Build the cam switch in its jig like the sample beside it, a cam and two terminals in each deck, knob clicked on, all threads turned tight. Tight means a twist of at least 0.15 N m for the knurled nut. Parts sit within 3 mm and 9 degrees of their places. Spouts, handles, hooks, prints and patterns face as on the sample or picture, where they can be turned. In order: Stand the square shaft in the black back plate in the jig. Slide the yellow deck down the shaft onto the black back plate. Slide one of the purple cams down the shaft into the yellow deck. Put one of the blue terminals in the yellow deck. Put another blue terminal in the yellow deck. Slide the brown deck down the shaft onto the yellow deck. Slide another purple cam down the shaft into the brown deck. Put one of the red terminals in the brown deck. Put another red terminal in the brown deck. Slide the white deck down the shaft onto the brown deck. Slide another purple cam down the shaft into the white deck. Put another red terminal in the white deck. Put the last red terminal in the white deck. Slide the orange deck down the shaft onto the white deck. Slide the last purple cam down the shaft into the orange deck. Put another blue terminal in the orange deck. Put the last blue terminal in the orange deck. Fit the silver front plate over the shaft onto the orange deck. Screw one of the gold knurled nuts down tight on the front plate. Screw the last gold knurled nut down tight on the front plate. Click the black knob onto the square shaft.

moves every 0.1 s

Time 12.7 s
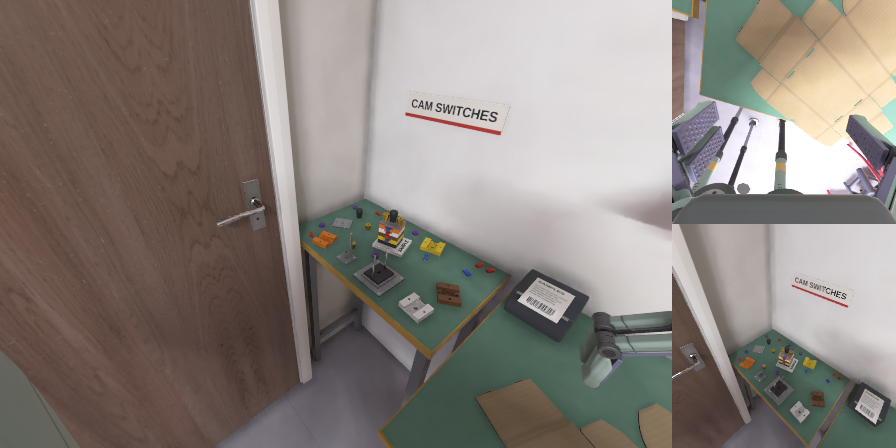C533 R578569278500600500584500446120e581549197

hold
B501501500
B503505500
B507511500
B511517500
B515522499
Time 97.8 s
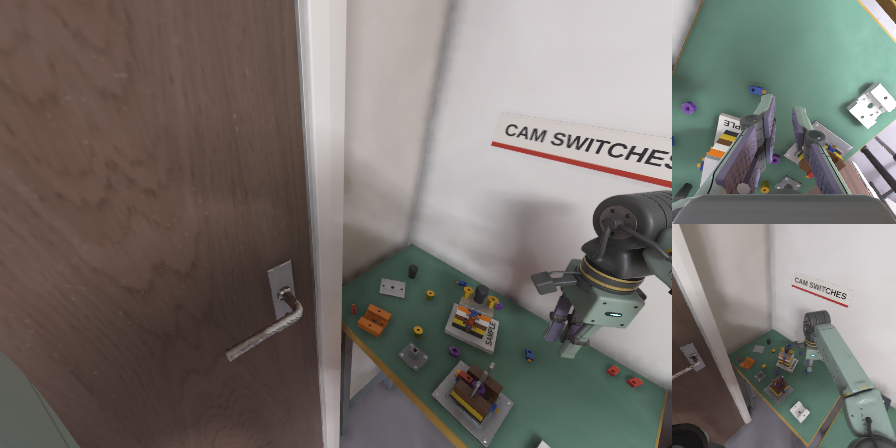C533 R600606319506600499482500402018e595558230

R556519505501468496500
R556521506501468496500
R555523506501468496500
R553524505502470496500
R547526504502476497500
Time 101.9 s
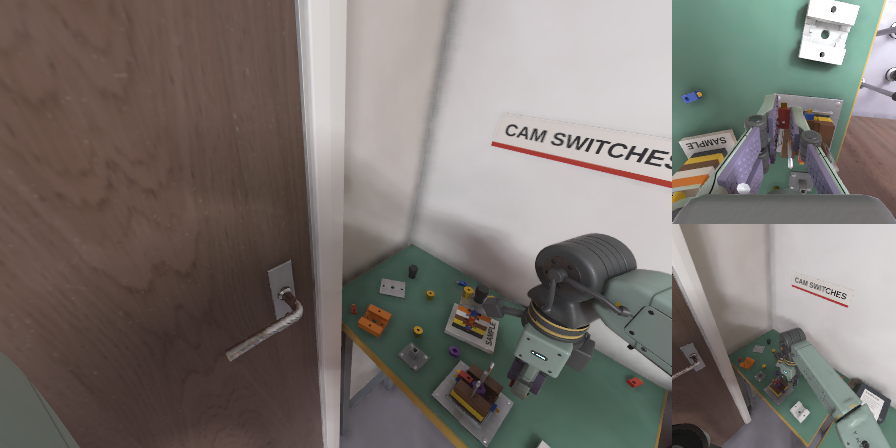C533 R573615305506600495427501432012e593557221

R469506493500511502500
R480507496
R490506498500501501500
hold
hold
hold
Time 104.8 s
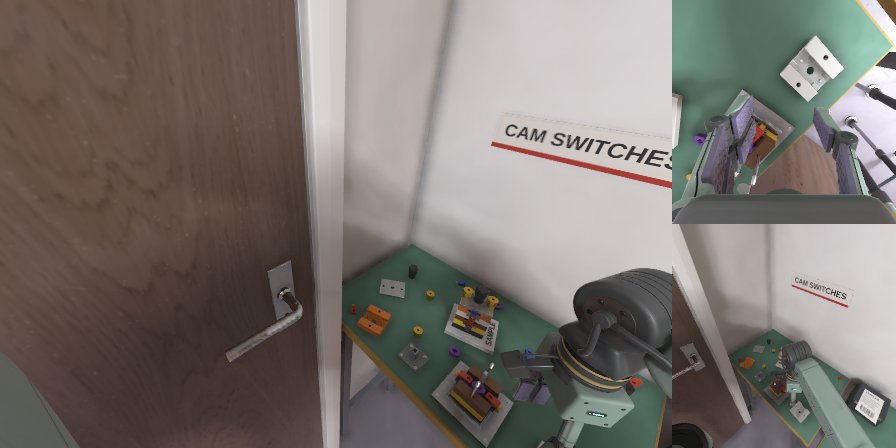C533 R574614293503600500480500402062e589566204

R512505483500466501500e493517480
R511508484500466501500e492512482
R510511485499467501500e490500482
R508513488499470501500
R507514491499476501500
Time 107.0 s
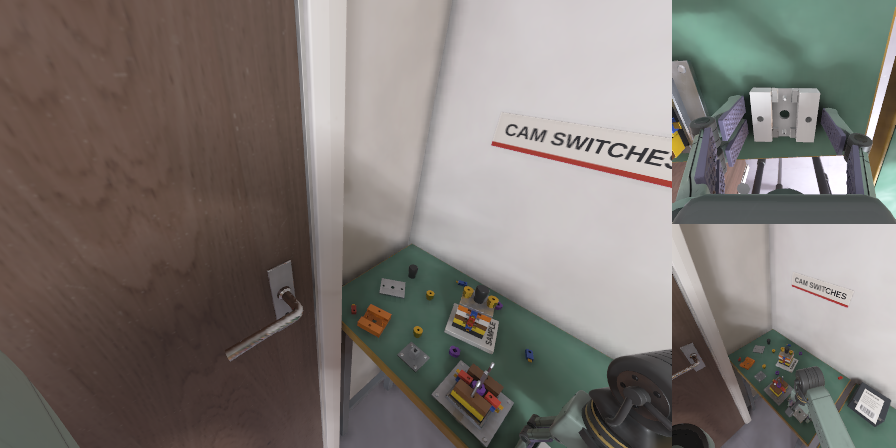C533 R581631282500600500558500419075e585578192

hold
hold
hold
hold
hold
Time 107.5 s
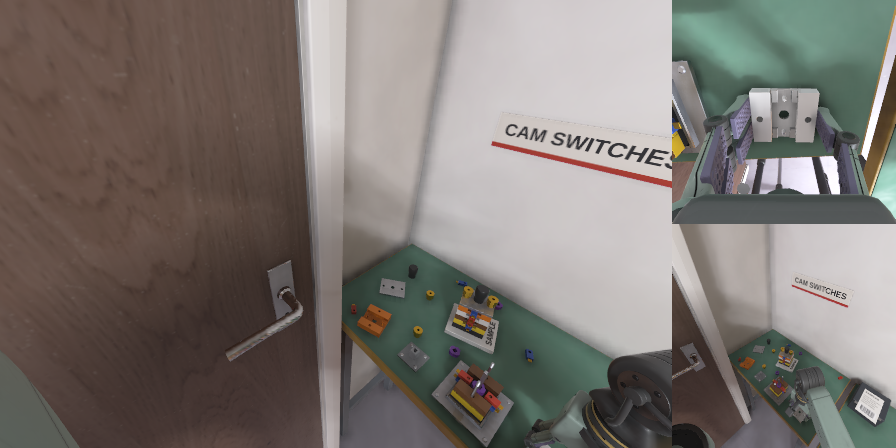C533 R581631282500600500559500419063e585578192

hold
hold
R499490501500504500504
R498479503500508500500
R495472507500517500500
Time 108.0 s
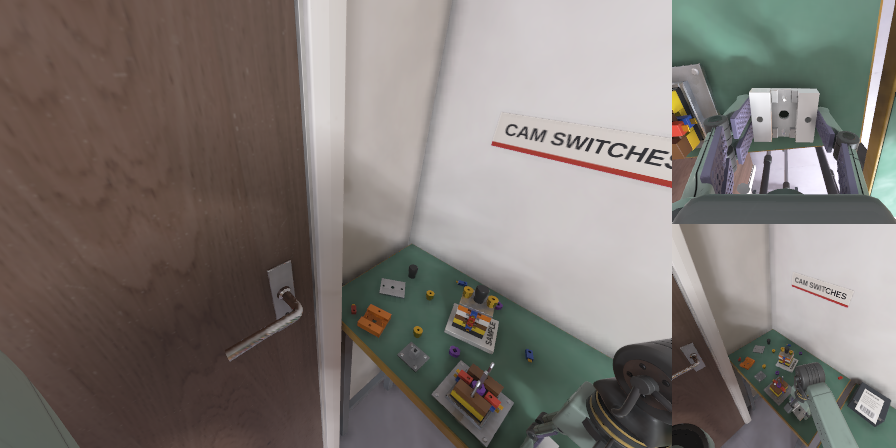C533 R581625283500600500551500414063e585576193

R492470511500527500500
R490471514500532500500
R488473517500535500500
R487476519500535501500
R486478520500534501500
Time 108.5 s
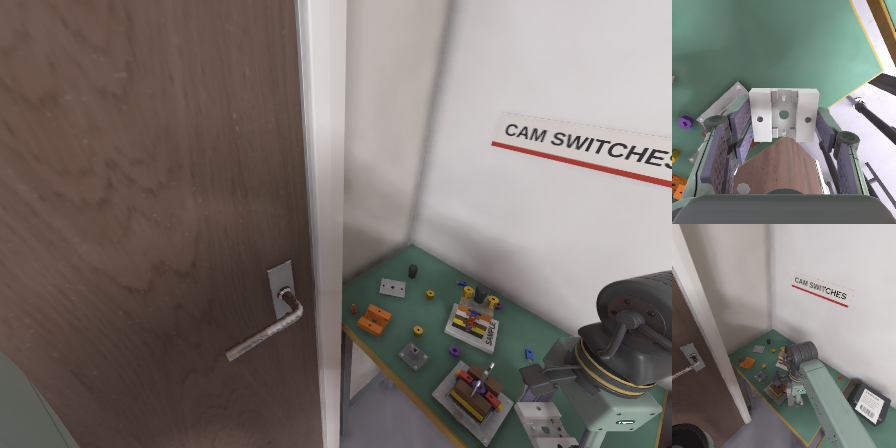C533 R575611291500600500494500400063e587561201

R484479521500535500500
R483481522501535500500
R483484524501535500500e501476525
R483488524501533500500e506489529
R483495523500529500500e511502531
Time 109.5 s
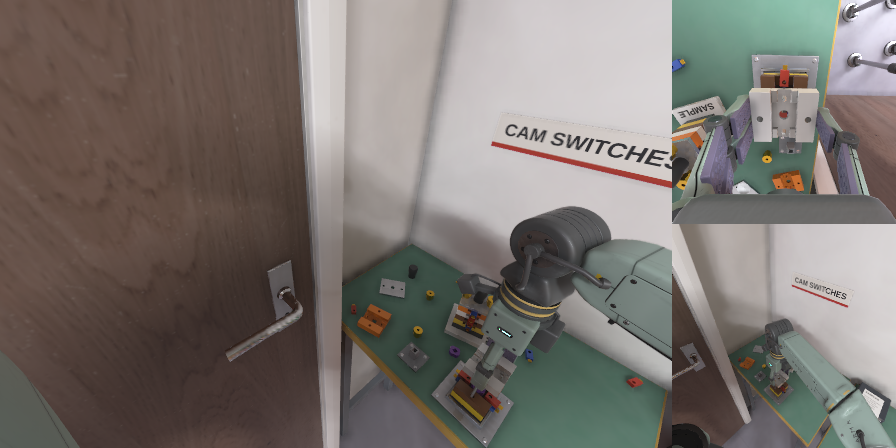C533 R561606309501600500424501435063e591549224

hold
hold
hold
R501501501
R501503500
R500505500
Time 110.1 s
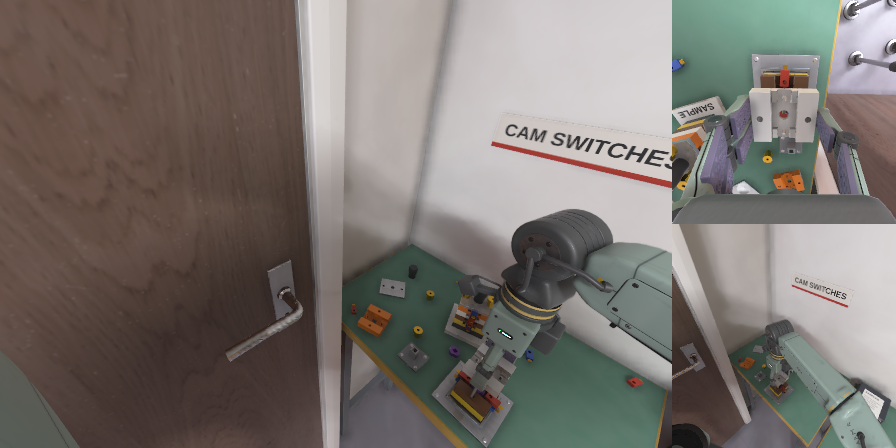C533 R561607309501600500424501435063e591550224

R500505500
R500506500
R500506500
R500506500
R500505500
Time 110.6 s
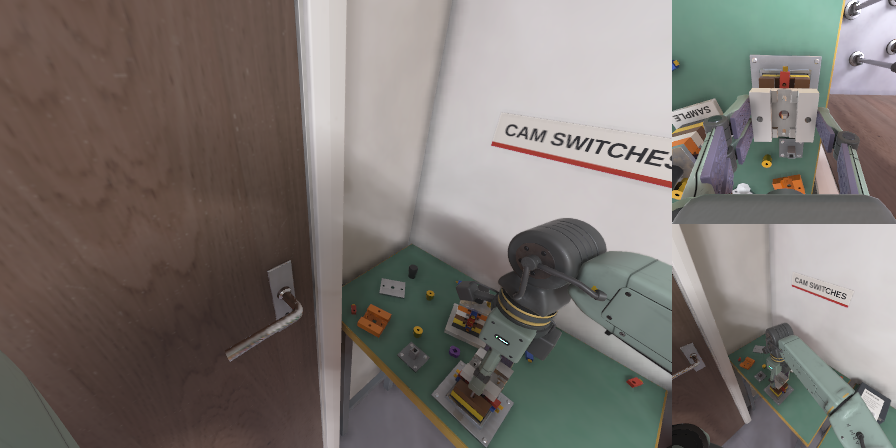C533 R561610309501600500424501435063e592551224

R500505500
R500506500
R499506500
R499506500
R500505500
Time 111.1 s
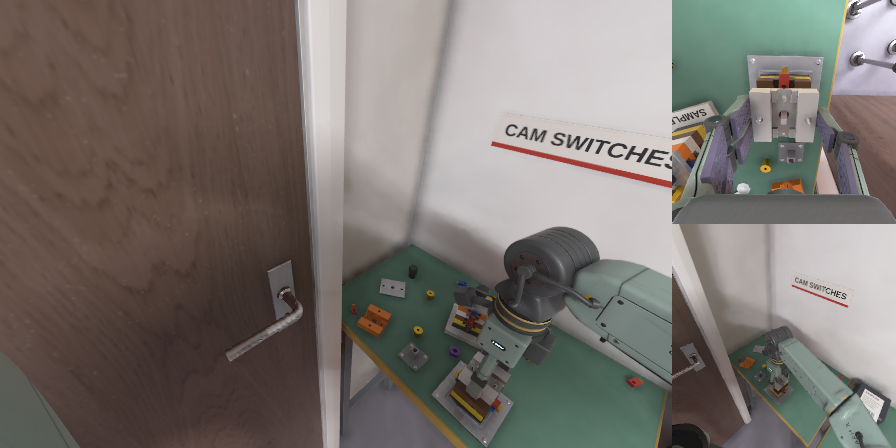C533 R561613309501600501424501435063e592552224

R500505500
R500505500
R500506500
R501506500
R500506500
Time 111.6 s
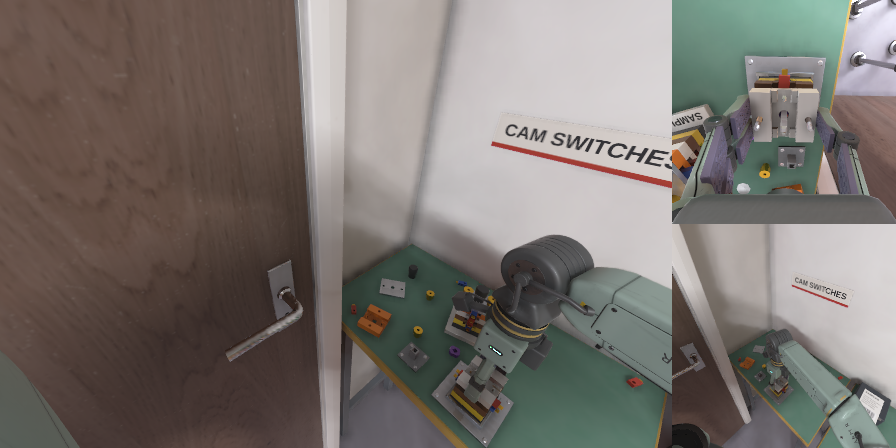C533 R561616309501600500424501435063e593554224

R500505500
R500505500
R500505500
R500505500
R500503500
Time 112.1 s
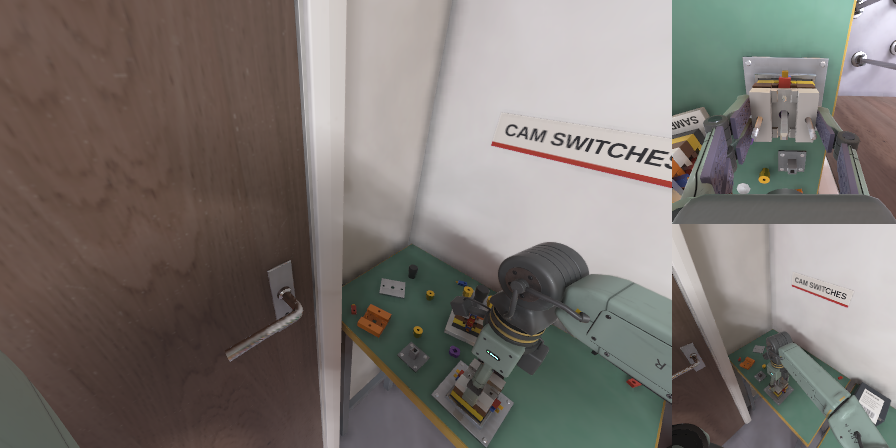C533 R561619309501600501424501435063e593555224

hold
hold
R500501500500500500511
hold
hold
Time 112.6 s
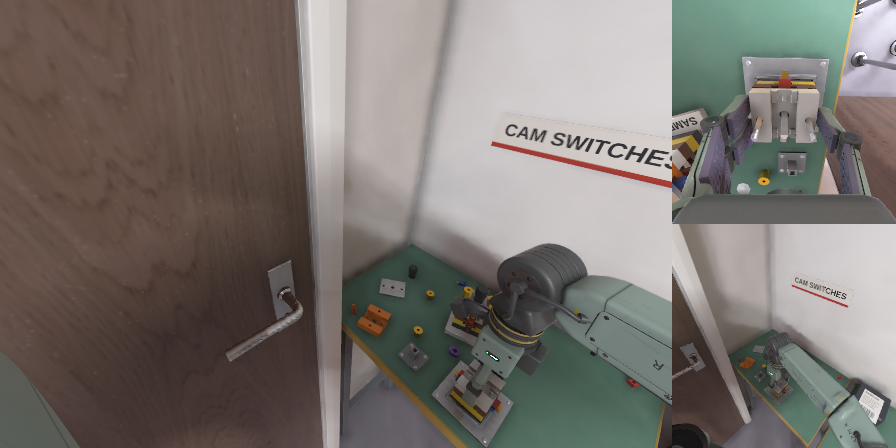C533 R561619309501600500424501435071e593555225

hold
hold
hold
R500489500
R500476500
R500462500
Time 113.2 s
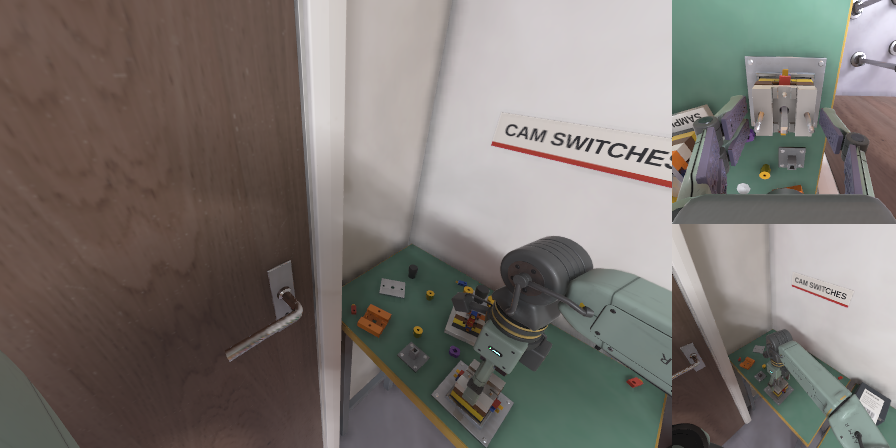C533 R561615309501600501424501435075e592553224

R501453501
R505450507500498500500
R511454516500497500462
R519465528500495500500
R526479537500492500500
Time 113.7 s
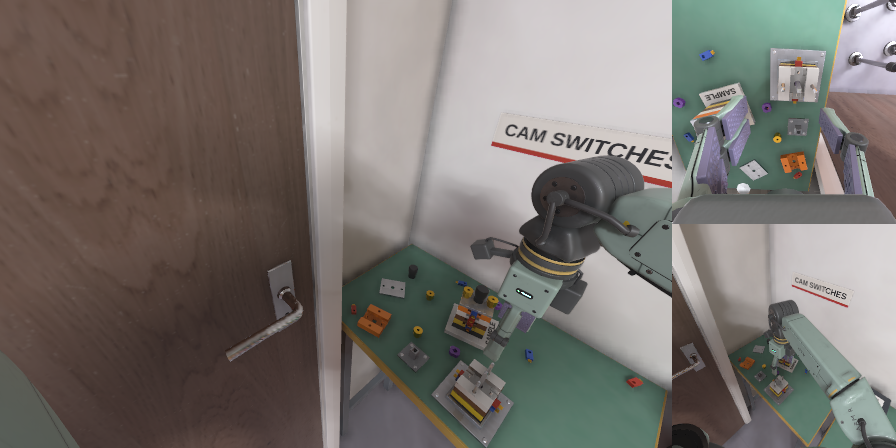C533 R566591316501600501427501432071e590545229

R530493543500491499500
R532501545500491499500
R532509544501491499500
R532515544501491499500
R531521543501491499500
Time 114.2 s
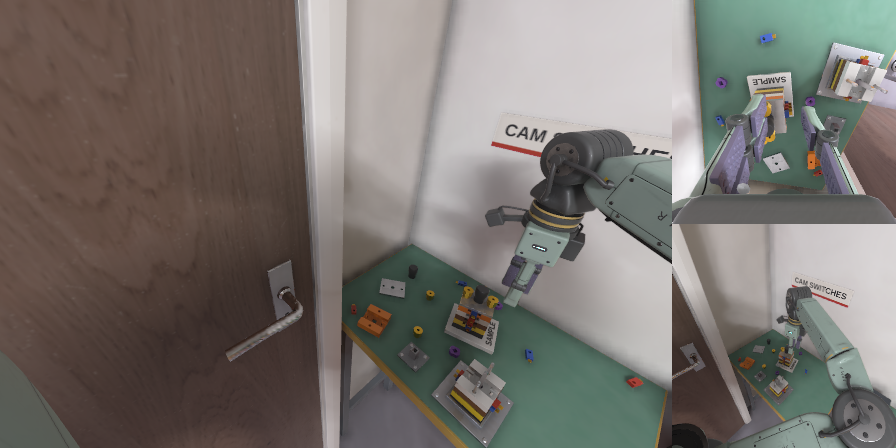C533 R582592338500600501438501421037e592549249

R529525543501491498500
R528529540501491498500
R526532537502491499500
R524539533502491499500
R520542527501493499500
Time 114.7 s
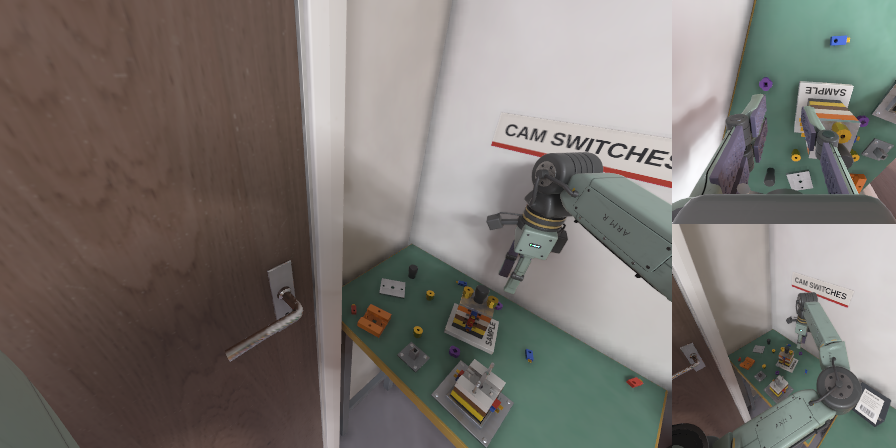C533 R595607358501600502452502412037e592559267

R513543519501495499500
R507539510
R503530504
R501521501
R500510500
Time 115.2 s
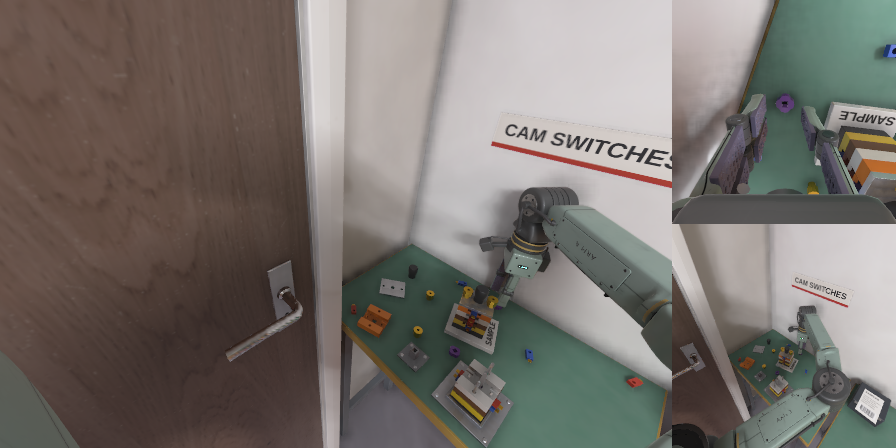C533 R599624363501600503456503410037e592568271

hold
hold
hold
R501506500500502499500
R501511499500505500500
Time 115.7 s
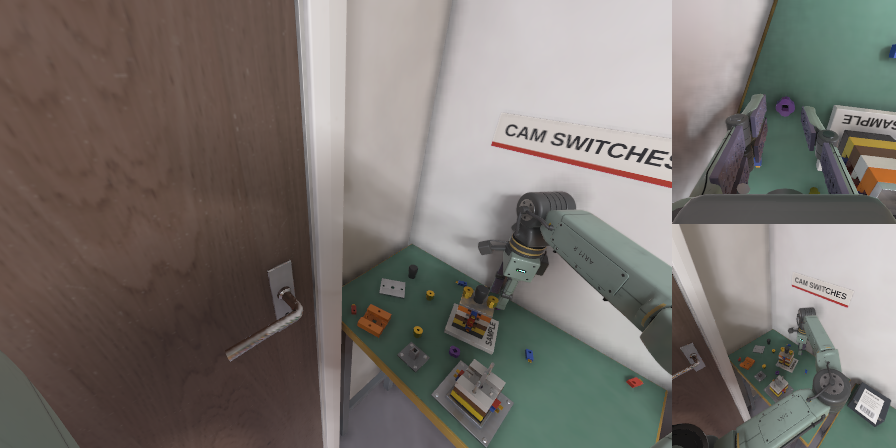C533 R600626363502600503454504411037e592568271

R500513499500504500500
R500510500
R500506500
R500502500
hold
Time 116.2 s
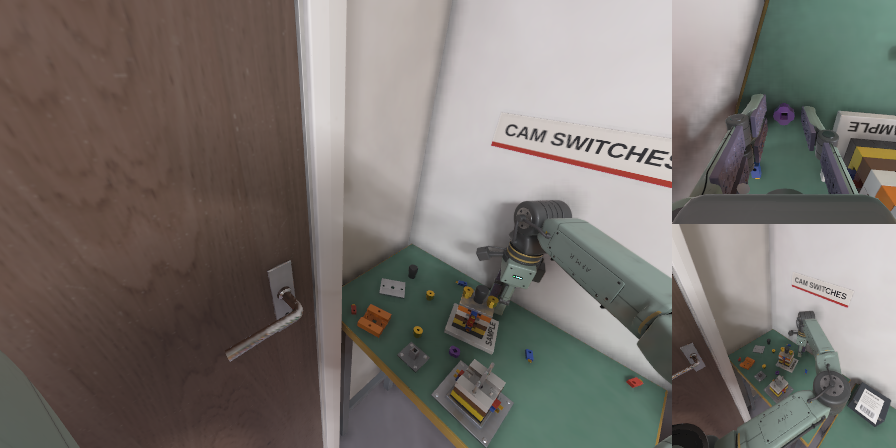C533 R600630363502600503452504412037e593570271

R500500500500500500479
hold
hold
hold
hold
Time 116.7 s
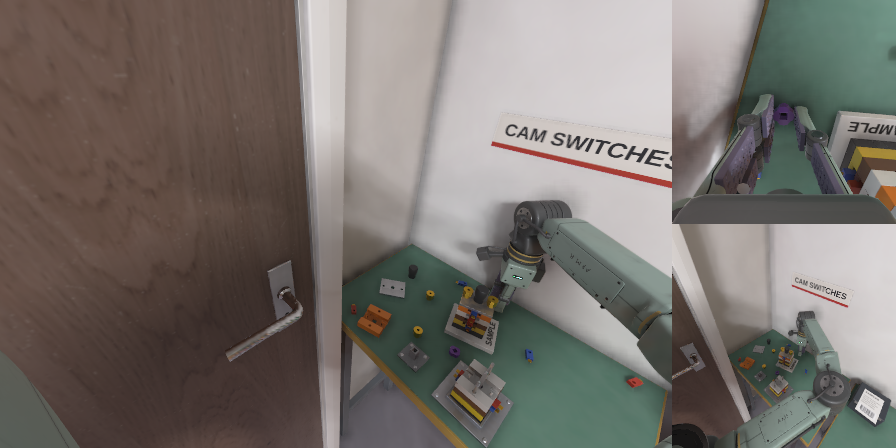C533 R600630363502600503452504412021e593570271

hold
hold
hold
R500489500
R500477500
R500463500
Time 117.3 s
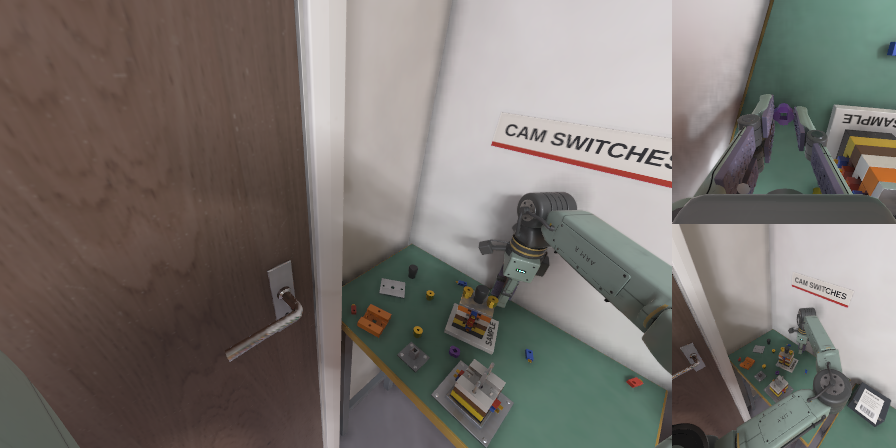C533 R600624363502600503452504412020e593568271

R499455499
R496449495500495500500
R492451489499490500500
R485458478499482500500
R478467469499476501500
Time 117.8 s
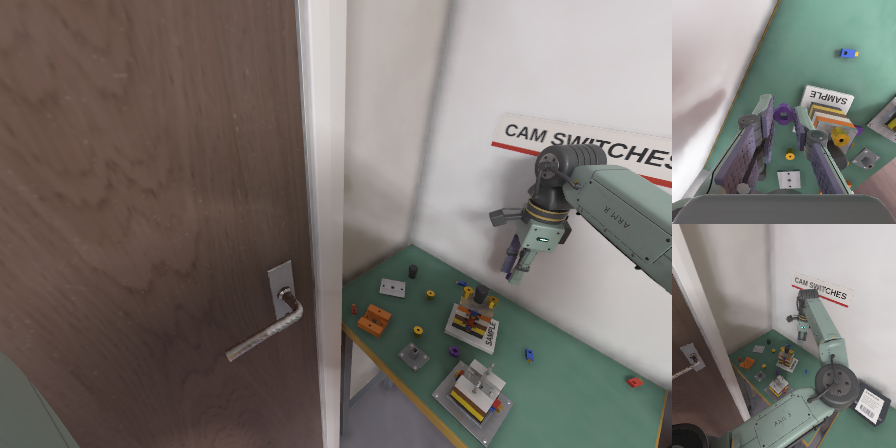C533 R595600356502600503469504405020e591556267

R473478461499472501500
R470487458498471501500
R469495456498471501500
R468500455498470501500
R469505456498471501500
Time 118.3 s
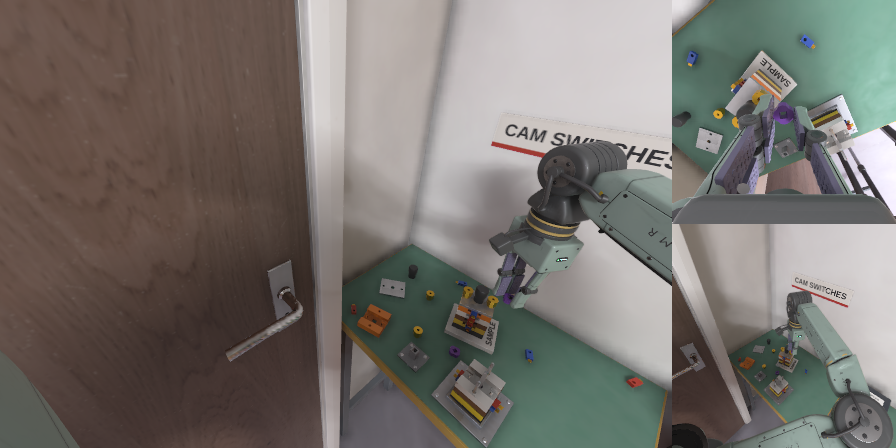C533 R579595334500600502521502402020e594555248

R469508456498470500500
R470511458499472500500e499498465
R470514458499473501500e497497466
R475515464498480501500
R480515472499487501500
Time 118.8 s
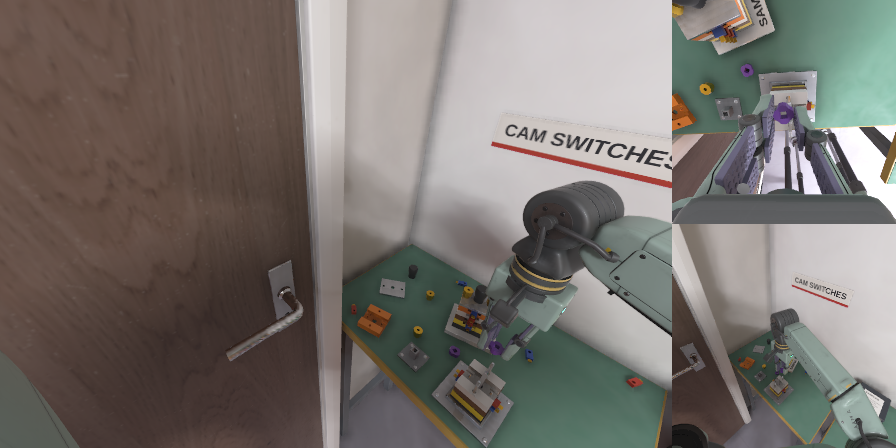C533 R565601314501600501561500421020e595557231

R486514480499493501500
R491511488
R496507495
R499503499500499500500
hold
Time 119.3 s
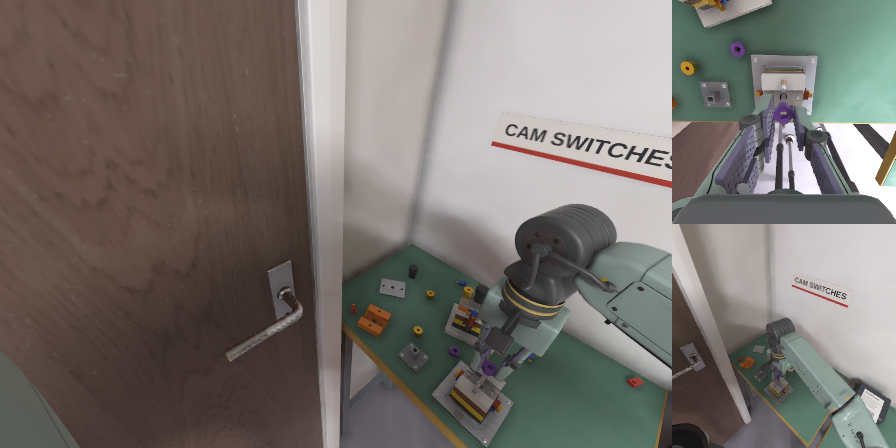C533 R562605309500600500565500424020e595560227

R500500500500500500500
hold
R500502500500501500500
R499504499500502500500
R499505499
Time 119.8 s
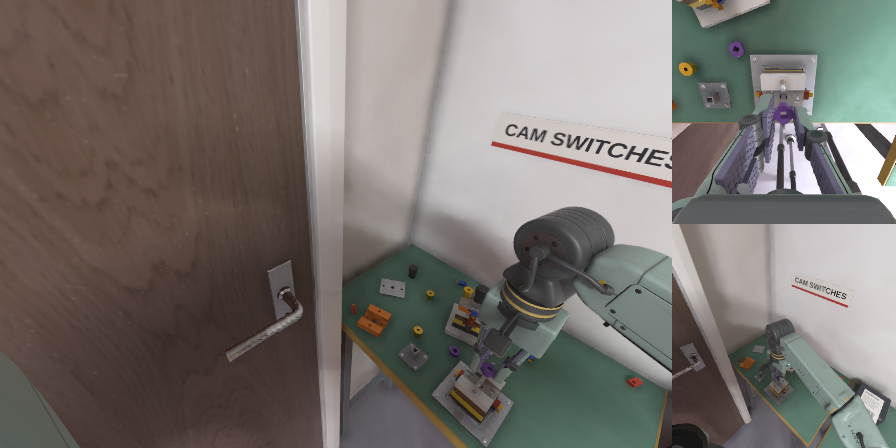C533 R561606309500600500563500422020e595560226

R500505500
R500506500
R500506500
R500506500
R500505500
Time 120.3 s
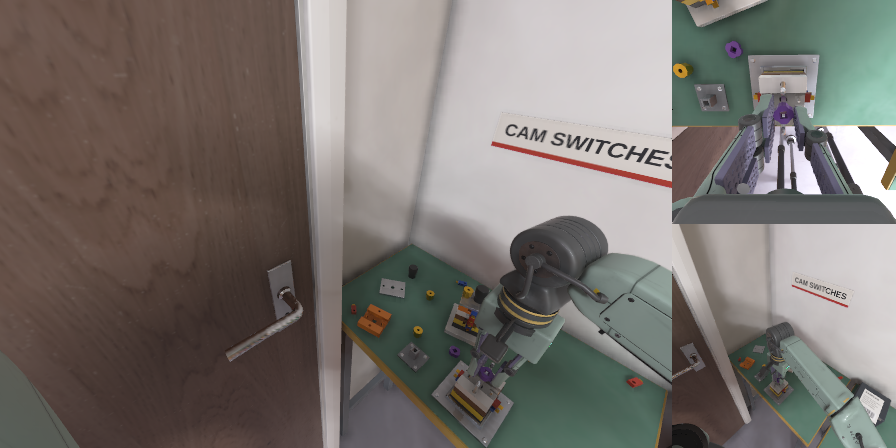C533 R561609309500600500563500422020e595562226

R500505500
R500506500
R500506500
R500506500
R500505500
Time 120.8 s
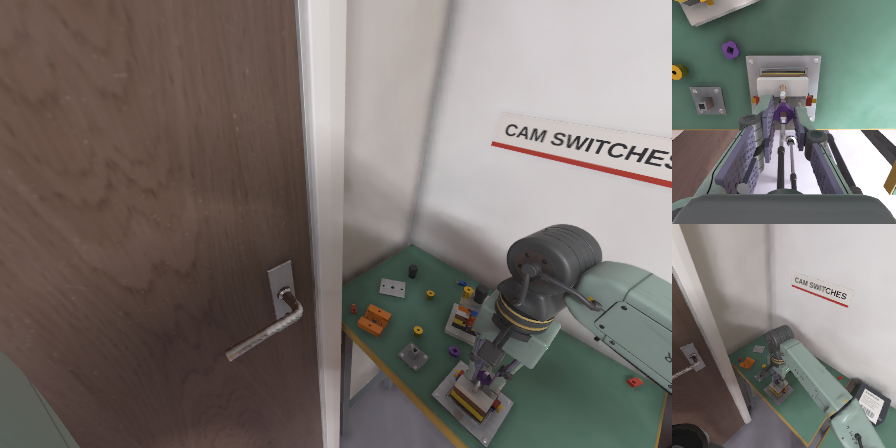C533 R561612309500600500563500422020e596563226

R500505500
R500505501
R500506500
R500506500
R500505500
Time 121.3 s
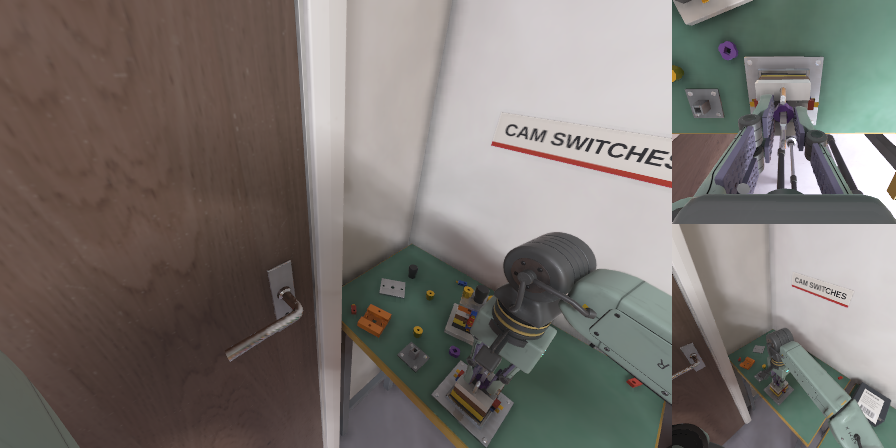C533 R561615309500600500563500422020e596564226

R500503500
hold
R500500500
hold
R500500500500500500510
R500500500500500500508
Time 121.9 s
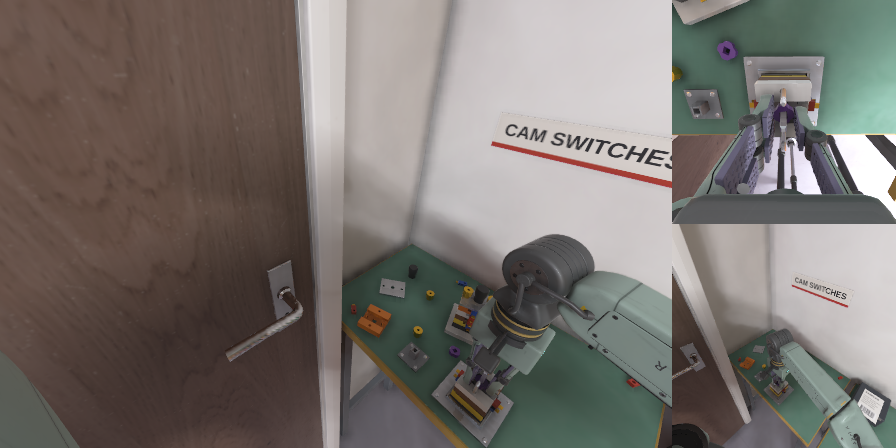C533 R561616309500600500563500422021e596565226

hold
hold
hold
hold
hold
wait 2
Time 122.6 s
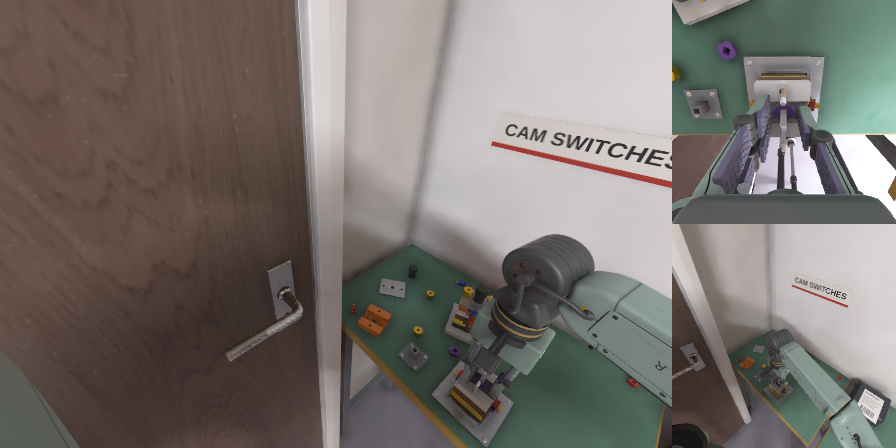C533 R561616309500600500563500422028e596565226

R500489500
R502477500
R511466501501501500500
R523463502501503500491
R538472503501506499500
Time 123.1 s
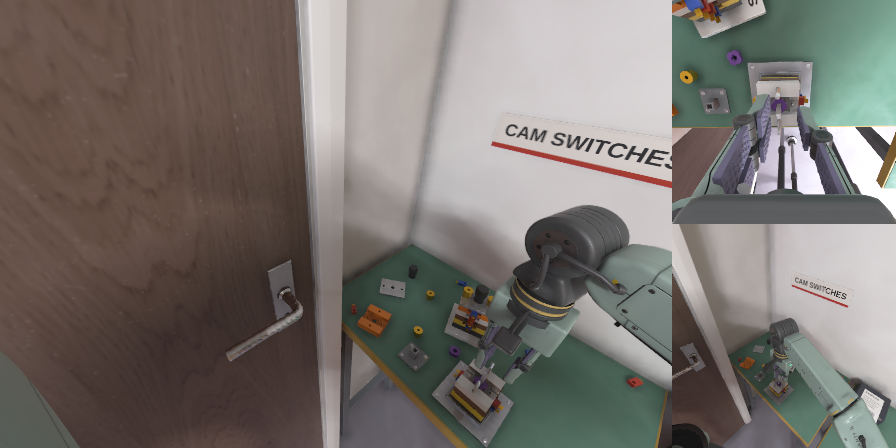C533 R566603310500600501561501421028e595560225

R549484504502508499500
R555497505503509499500
R556504505503509498500
R557510505503509498500
R555514504503509498500
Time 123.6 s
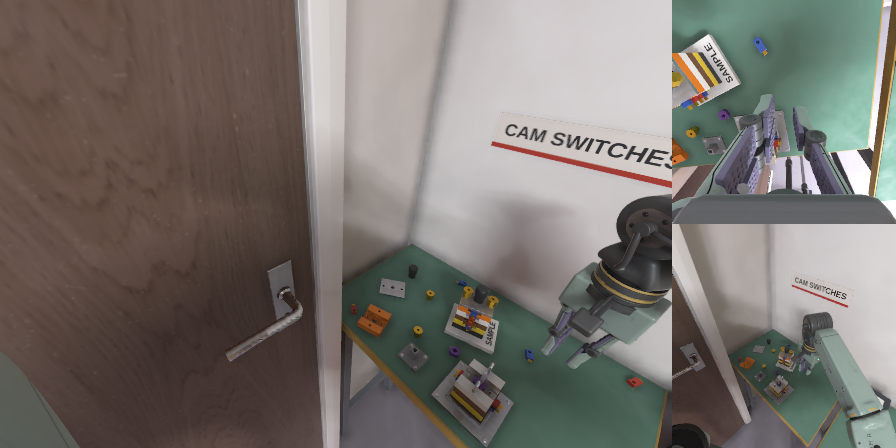C533 R593601312502600505549504413019e595562221

R556517504503510497500
R554519505503510497500
R553521505503510497500
R553524505503510497500
R553526505503509497500
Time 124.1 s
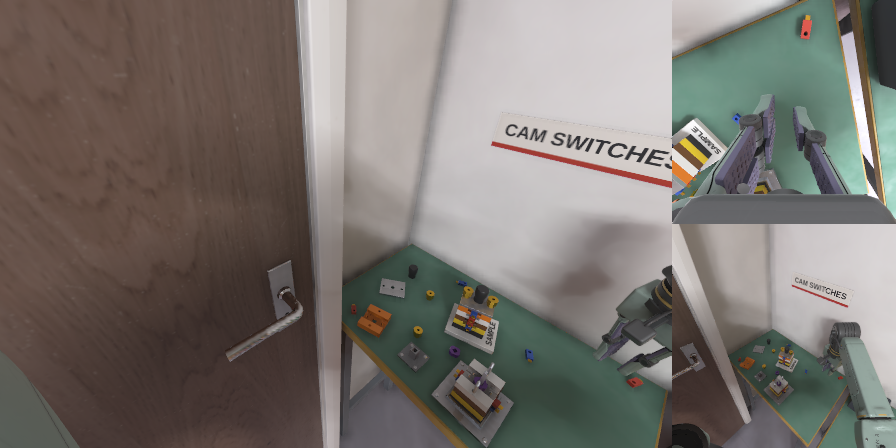C533 R622610314506599510533507406019e596569223

R550527505502509497500
R543527504502507497500
R535526503501504498500
R523522503501502498500
R514517502
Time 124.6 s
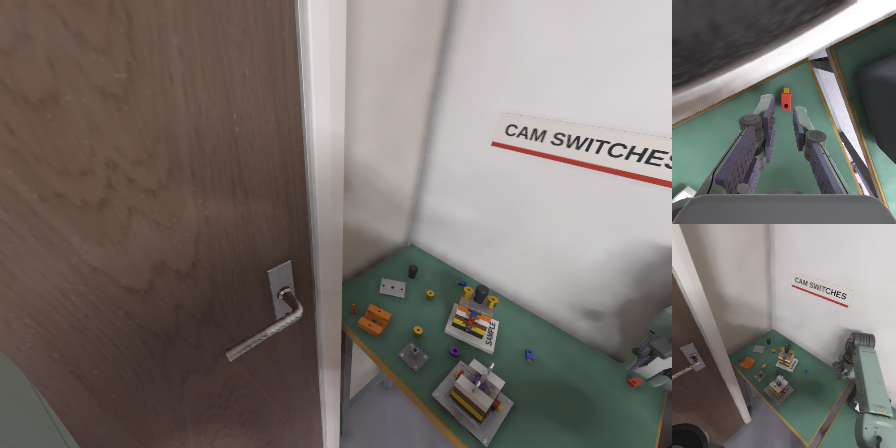C533 R641622316510599511523509403019e598575228

R505510501
hold
R500501501
hold
R500501500
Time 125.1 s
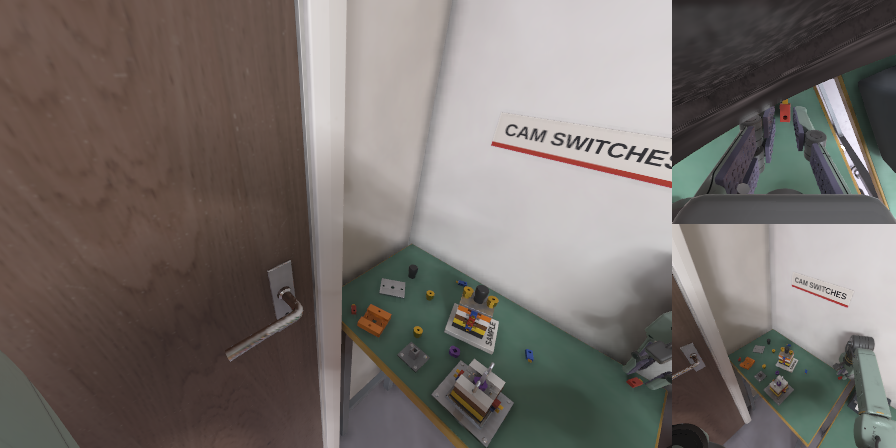C533 R643626316511599512523509403019e598576228

R500506500499498500500
R500510501497497500500
R499512501
R499509500
R500506499
